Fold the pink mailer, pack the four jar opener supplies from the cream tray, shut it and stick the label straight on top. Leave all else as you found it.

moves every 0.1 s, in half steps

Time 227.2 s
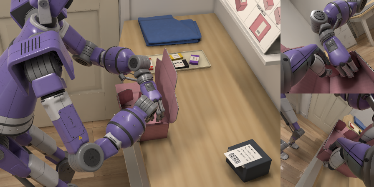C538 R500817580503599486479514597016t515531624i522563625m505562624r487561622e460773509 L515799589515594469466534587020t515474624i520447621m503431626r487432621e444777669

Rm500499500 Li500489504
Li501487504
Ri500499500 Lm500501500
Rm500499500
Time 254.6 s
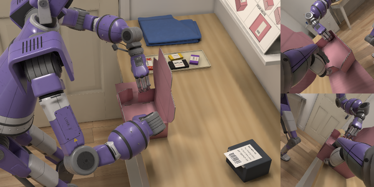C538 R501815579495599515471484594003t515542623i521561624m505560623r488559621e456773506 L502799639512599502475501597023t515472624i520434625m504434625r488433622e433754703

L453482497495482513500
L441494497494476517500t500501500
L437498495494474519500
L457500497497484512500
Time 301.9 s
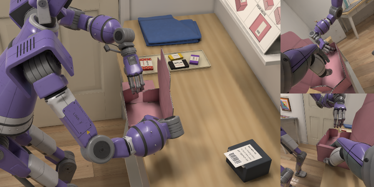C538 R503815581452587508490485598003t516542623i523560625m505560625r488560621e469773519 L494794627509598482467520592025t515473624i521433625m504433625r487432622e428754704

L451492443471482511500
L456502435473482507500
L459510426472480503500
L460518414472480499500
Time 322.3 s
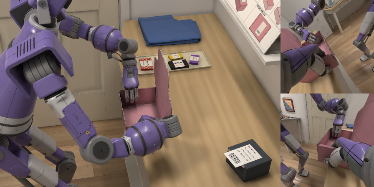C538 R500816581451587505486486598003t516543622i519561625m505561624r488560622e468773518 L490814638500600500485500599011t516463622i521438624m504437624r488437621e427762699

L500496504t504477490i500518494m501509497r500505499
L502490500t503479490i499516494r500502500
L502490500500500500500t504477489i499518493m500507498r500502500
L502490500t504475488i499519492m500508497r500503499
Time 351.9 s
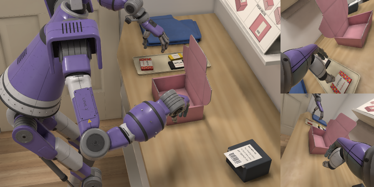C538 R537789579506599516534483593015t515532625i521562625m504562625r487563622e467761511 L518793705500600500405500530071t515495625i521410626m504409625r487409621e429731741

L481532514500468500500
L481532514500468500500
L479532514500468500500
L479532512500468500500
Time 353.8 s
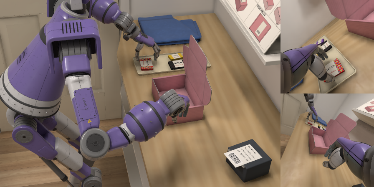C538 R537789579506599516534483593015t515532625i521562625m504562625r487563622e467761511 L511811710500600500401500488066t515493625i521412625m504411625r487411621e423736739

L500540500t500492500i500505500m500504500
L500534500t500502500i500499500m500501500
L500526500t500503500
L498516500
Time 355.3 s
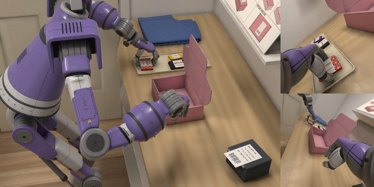C538 R537789579506599516534483593015t515532625i521562625m504562625r487563622e467761511 L511818710500600500401500488054t515489625i521421625m504421625r487421622e422742737

L500492500t501481498i500510499m500507499
L500478500i500511499
L500460500t500482498r500503500
L500452500i500510499
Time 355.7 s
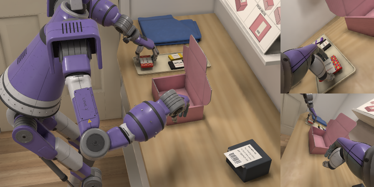C538 R537789579506599516534483593015t515532625i521562625m504562625r487563622e467761511 L510812710500600500401500488053t516489625i521421625m504421625r487421622e422739738

L500466500
hold
L500500500
hold
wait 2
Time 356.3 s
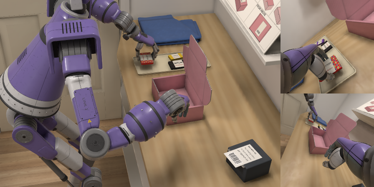C538 R537789579506599516534483593015t515532625i521562625m504562625r487563622e467761511 L510809710500600500401500488053t516489625i521421625m504421625r487421622e423735739

L522480467500498500500
L543462433500496500500e536572478
L551454414500496500500t499481498r501503499
L549454416500496500500
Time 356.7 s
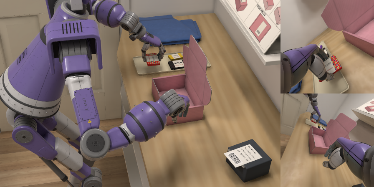C538 R537789579506599516534483593015t515532625i521562625m504562625r487563622e468761511 L519801696500600500401500485053t515489625i521421625m504421625r488422621e429747735

L549456414
L547460414500498500500
L542470409500496500500
L538480405500496500500
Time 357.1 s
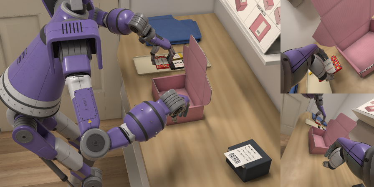C538 R537789579506599516534483593015t515532625i521562625m504562625r487563622e468761511 L528794677500600500402500483053t515489625i521421625m504421625r488421621e446763724

L533490402500496500500e582544426
L529496400500496500500e576534425
L528500396500496500500e571530417
L527502398500496500500e563524414
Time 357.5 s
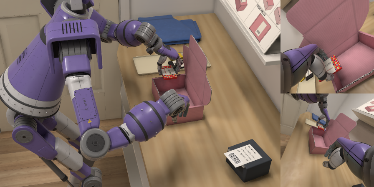C538 R537789579506599516534483593015t515532625i521562625m504562625r487563622e468761511 L534793658500600500402500480053t515489625i521421625m504421625r488421621e463771707

L526502396e560518411
L527500398500496500500e554512411
L527500400e550504412
L527504400500496498500e545500414
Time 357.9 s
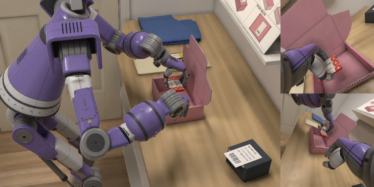C538 R537789579506599516534483593015t515532625i521562625m504562625r487563622e468761511 L540793636499600500403500477053t515489625i521421625m504421625r488421621e475774688

L521518417
L515534440
L509554469
L503570488
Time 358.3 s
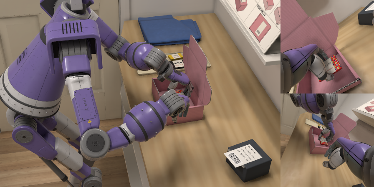C538 R537789579506599516534483593015t515532625i521562625m504562625r487563622e468761511 L544800623500600500403500476053t515489625i521421625m504421625r488421621e478775676

L500576498498498500500
L500572500
L500558502e486508504
L500542502t499486498i500507499m501504499r500502500
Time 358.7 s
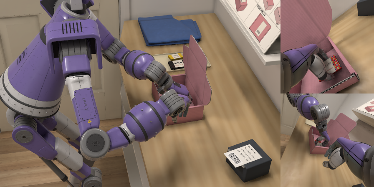C538 R537789579506599516534483593015t515532625i521562625m504562625r487563622e468761511 L544816623500600500403500475053t515489625i521421625m504421625r488421621e474778676

L500520500t500495500i500502500m500502500r500501500
Lt500501500i500499500m500499500r500499500
L500500500t500501500i500498500r500499500
Lt500501500i500498500m500498500r500498500
Lt500502500i500498500m500497500r500497500
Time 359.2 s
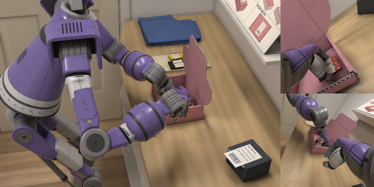C538 R537789579506599516534483593015t515532625i521562625m504562625r487563622e468761511 L544818622500600500403500475058t515492625i521419625m504419625r488420621e473778676

Lt500505500i500493500m500493500r500493500
Lt500506500i500491500m500491500r500491500
Lt500503500r500493500
Lm500496500
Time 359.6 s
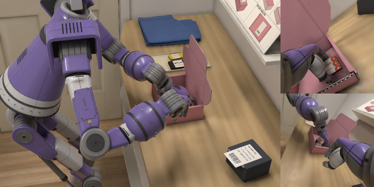C538 R537789579506599516534483593015t515532625i521562625m504562625r487563622e468761511 L544818623500600500403500475071t515497625i521410625m504410625r488410621e473778676

hold
hold
L500476500
L500450500
L500426500
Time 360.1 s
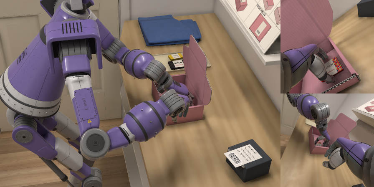C538 R537789579506599516534483593015t515532625i521562625m504562625r487563622e468761511 L544812623500600499403500475072t515497625i521410625m504410625r488410621e474778677

L498418502e526480501
L495420513502502500500e525480511
L493434529502504500500t500498500i500502500m500503500r500503500e515484524
L486456558500506502500t500496500i500505500m500505500r500505500
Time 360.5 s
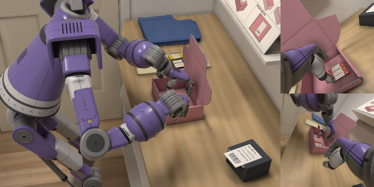C538 R537789579506599516534483593015t515532625i521562625m504562625r487563622e467761511 L543798624501600500403501476072t515497625i521410625m504410625r488410621e479774679

L479478583500510502500t500496500m500505500r500505500
L475494595500512500500t500496500i500505500m500505500r500505500
L473498598500510500500t500496500i500504500m500504500r500503500
L471500602500510502500t500496500e445482597
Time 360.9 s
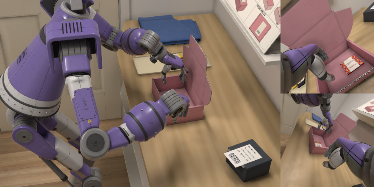C538 R537789579506599516534483593015t515532625i521562625m504562625r487563622e467761511 L538793642501600500401500483061t515492625i521416625m504416625r488416621e470774696

L473500602500512500500t500496500i500502500e441472597
L475500601500512500500t500499500i500501500
L474500604500512500500i500499500
L481500599500510500500i500499500
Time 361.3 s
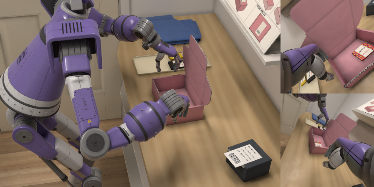C538 R537789579506598516534483593015t515532625i521562625m504562625r487563622e467761511 L533793664500600500400500492055t515488625i521419625m504418625r488417621e456767716

L491502596500510502500
L510508585500510502500
L531512579500510500500
L549516573500510500500
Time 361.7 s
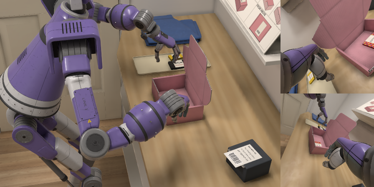C538 R537789579506599516534483593015t515532625i521562625m504562625r487563622e467761511 L533795685500600500400500501056t515489625i521418625m504418625r488417621e447758727

L560516568500510500500
L564518563500510500500
L564520563500510498500
L564520563500510498500
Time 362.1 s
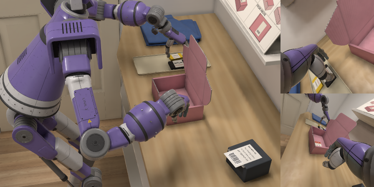C538 R537789579506599516534483593015t515532625i521562625m504562625r487563622e467761511 L545798698499600500400499508056t515489625i521418625m504418625r488417621e452756727

L564518563500510498500
L564518563502510500500
L564518563502510500500
L564520563500510498500
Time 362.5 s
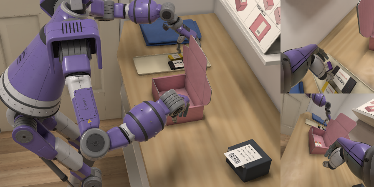C538 R537789579506599516534483593015t515532625i521562625m504562625r487563622e467761511 L560802713499600500401499517056t515489625i521418625m504418625r488417621e463754724

L559518558500508498500
L539510538502506500500
L514502513
hold
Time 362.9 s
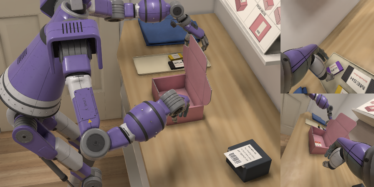C538 R538789579506599516534483593015t515532625i521562625m504562625r487563622e468761511 L569805721499600499402500521056t515489625i521418625m504418625r488417621e473752719

hold
L502524500
L504546500
L502550500
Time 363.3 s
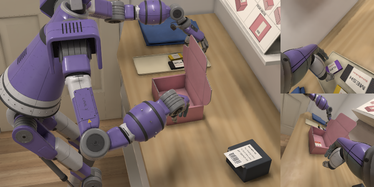C538 R537789579506599516534483593015t515532625i521562625m504562625r487563622e467761511 L569810721499600500402500521056t515489625i521418625m504418625r488417621e474754717

L502540500
L502532500
L500528500
L500516500
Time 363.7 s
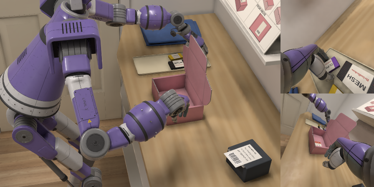C538 R537789579506599516534483593015t515532625i521562625m504562625r487563622e467761511 L569817721500600500402500521056t515489625i521418625m504418625r488417621e475756714

L500506500
hold
Lt500498500i500503500m500503500r500503500
Lt500492500i500508500m500508500r500508500
Lt500488500i500512500m500512500r500512500
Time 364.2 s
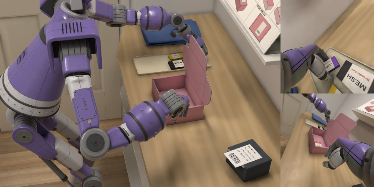C538 R537789579506599516534483593015t515532625i521562625m504562625r487563622e467761511 L569818721500600500402500521051t515487625i521420625m504422625r488421622e475756714

Lt500489500i500512500m500511500r500512500
Lt500490500i500506500m500505500r500505500
Lt500497499i500501499m500500499
Lt500490498i500504499m500501499r500501500
Lt501484496i500508498m500504498r500502499
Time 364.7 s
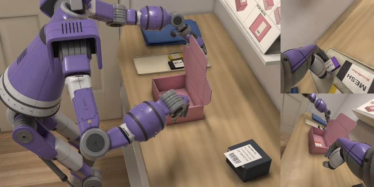C538 R537789579506599516534483593015t515532625i521562625m504562625r487563622e467761511 L569817722500600500402500521039t515482625i521428625m504428625r488429622e475756714

L500502500t501482496i500510498
L500492500t500482496i499511498m501507499r500503499
L500478500r500502500
L500460500
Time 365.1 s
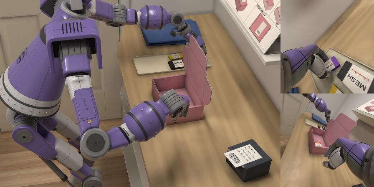C538 R537789579506599516534483593015t515532625i521562625m504562625r487563622e467761511 L569816721500600500402500521037t516480624i521428625m504429625r487430621e475755715

L500452500m500506498
L500466500
hold
hold
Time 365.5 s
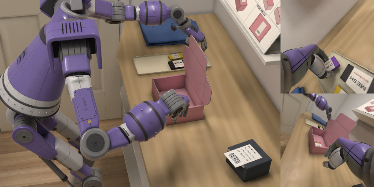C538 R537789579506599516534483593015t515532625i521562625m504562625r487563622e467761511 L569809722500600500402500521037t516480624i520428625m504429625r487430622e474754717

L500500500
L495498494500498500500
L468488469500494500500e457504527
L439478441500490500500
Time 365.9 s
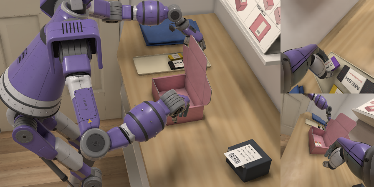C538 R538789579506599516534483593015t515532625i521562625m504562625r487563622e467761511 L565807717500600500402500518037t516480624i520428625m504429625r487430622e470754720

L423472426500488500500
L423470424498488500500
L423470422498488500500t499483497i500511498r500503499
L423472424498488500500
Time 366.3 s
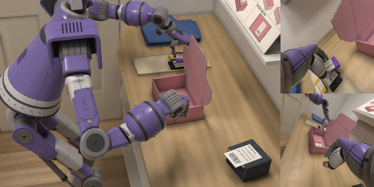C538 R537789579506599516534483593015t515532625i521562625m504562625r487563622e467761511 L550802703501600500401501510037t515480624i521428625m504429625r487430622e454755727

L423472426498488502500
L425472424500488502500
L430474419500488502500
L444476416500488502500
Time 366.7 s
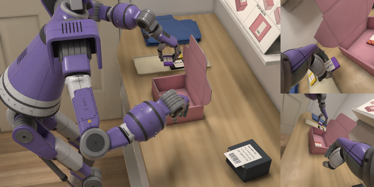C538 R537789579506599516534483593015t515532625i521562625m504562625r487563622e467761511 L533795684500600500400500500037t515481625i521429626m504430625r487430621e447757728

L468482409498488502500
L491490404498488500500
L510496396500488500500
L522500393500488502500e577544415
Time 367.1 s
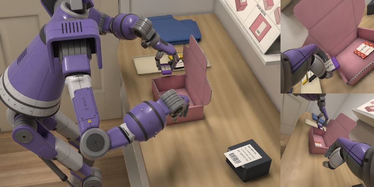C538 R537789579506599516534483593015t515532625i521562625m504562625r487563622e468761511 L532793664500600500400500491037t515481625i521429626m504430625r487430621e456767716

L528500392500488502500e578534409
L530500390500488500500e574528403
L528500390500488500500
L526502394500488500500
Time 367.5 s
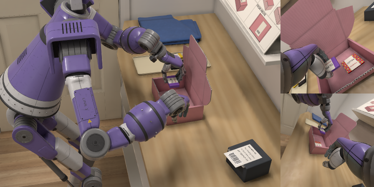C538 R537789579506599516534483593015t515532625i521562625m504562625r487563622e468761511 L538793643500600500401499483037t515481625i521429626m504430625r487430621e471773696

L525508401500488500500
L523518415500490498500
L514536444500494498500
L508558467e495510476
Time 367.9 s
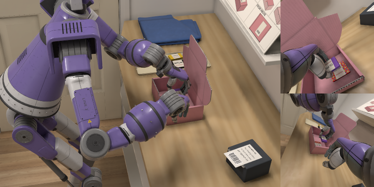C538 R537789579506599516534483593015t515532625i521562625m504562625r487563622e468761511 L542799625500600500403500476037t515481625i521429626m504430625r487430621e478775679

L503570488e484512498
L500572498e478514502
L498562502e480512502
L500546502t500486497i500507498m500504499r501501500
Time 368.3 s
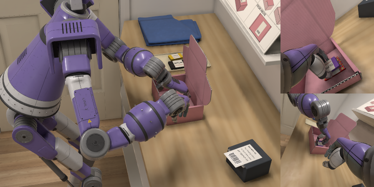C538 R537789579506599516534483593015t515532625i521562625m504562625r487563622e468761511 L543813624500600500403500476037t515481625i521429625m504429625r487430621e474777678

L500524500t500495500i500502500m500501500r500501500
Lt500501500i500499500m500499500r500499500
Lt500501500i500499500m500499500
L500502500t500501500i500498500m500498500r500498500
Lt500502500i500497500m500497500r500497500
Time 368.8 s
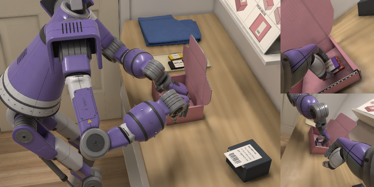C538 R537789579506599516534483593015t515532625i521562625m504562625r487563622e467761511 L543815624500600500403500476041t515484625i521428625m504428625r487429621e473778678

Lt500505500i500493500m500494500r500493500
Lt500507500i500488500m500491500r500490500
Lt500504500i500488500
Lt500501500i500496500m500494500
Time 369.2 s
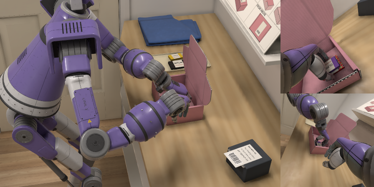C538 R537789579506599516534483593015t515532625i521562625m504562625r487563622e467761511 L543815624500600500403500476058t515490625i521415625m504419625r487418622e473778678

Li500501500m500498500
hold
Li500502500m500501500
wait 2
L500474500
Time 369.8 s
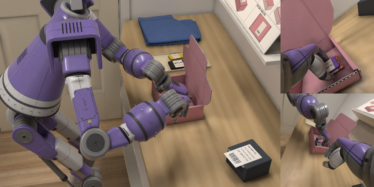C538 R537789579506599516534483593015t515532625i521562625m504562625r487563622e467761511 L543815624500600500403500476056t515489625i521418625m504418625r487418622e473778678

L500446500
L500424502
L497416508t500503500i500496500m500496500r500496500e528480503
L493428529t500508500i500491500m500491500r500491500e519482522
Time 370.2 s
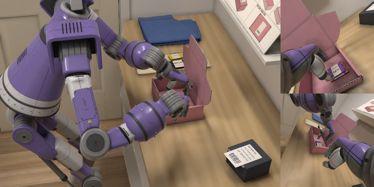C538 R537789579506599516534483593015t515532625i521562625m504562625r487563622e467761511 L542798625501600499403500476060t515491625i521416626m504416625r487415622e477775679

L486450554t500514500i500486500m500486500r500486500e501490540
L481472579t500516499i500484500m500484500r500487500e479496563
L475492595t501515498m500485500r500489500e461498579
L474500606i500492498r500492500e450494588
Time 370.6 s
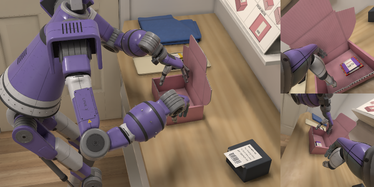C538 R537789579506598516534483593015t515532625i521562625m504562625r487563622e467761511 L538793643500600499403500476096t515510624i521398625m504396626r487399622e473774692

L472500606r500493500e445488587
L472498608t500501500i500497499e439482587
L474500606e437474582
L476502607e433466580
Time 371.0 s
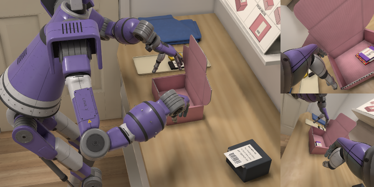C538 R537789579506598516534483593015t515532625i521562625m504562625r487563622e467761511 L533793663500600500403500476096t515512623i521396625m504394625r487393622e460770710

L481504601e436462572
L499510595
L516514589
L534522583
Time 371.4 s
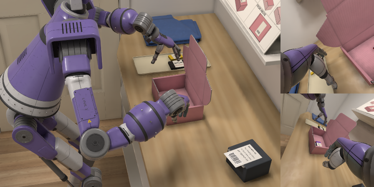C538 R537789579506599516534483593015t515532625i521562625m504562625r487563622e467761511 L533795686500600500403500476096t515512623i521395624m504394625r487393622e449763723

L545528579
L553530577
L555528572
L555530574502502500500
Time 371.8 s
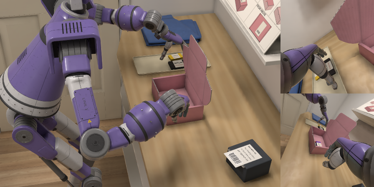C538 R537789579506599516534483593015t515532625i521562625m504562625r487563622e467761511 L542801701499600499403499476096t515512623i521395624m504394625r487393622e450760725

L550528567
L531518543
L512506515500500498500
R500500500
